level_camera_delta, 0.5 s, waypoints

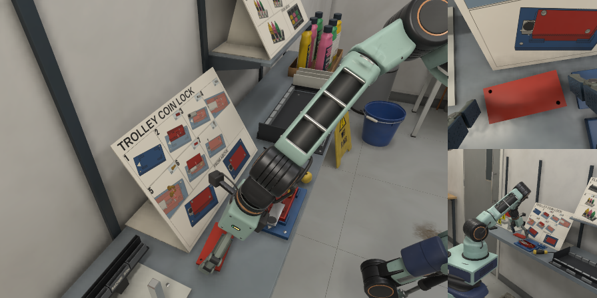R -38 600 426, -40 90 15, 35 0 94, 138. Camera 615, -2 61 79, 100 3 0

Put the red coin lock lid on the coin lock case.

R500500500500500500442
